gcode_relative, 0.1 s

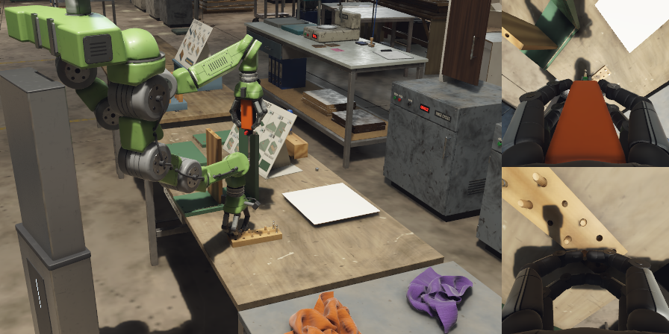R 495 -29 23, 1 0 -100, -89 -45 0, 2, tips 19 -10 130, 18 9 130, -18 6 129, -18 -6 129. L 598 36 382, 0 0 -100, 48 -88 0, 35, tips 19 25 145, 18 -26 146, -18 -25 146, -18 26 146. Base. Camera -519 -1417 988, 57 73 -39, 79 -61 0

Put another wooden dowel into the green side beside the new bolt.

T1 G91 G1 X-0.2 Y-0.2 Z9.7 A0.0 B0.0 C0.0 S0.0
T2 G91 G1 X0.0 Y0.0 Z0.0 A0.0 B0.0 C0.0 S20.1
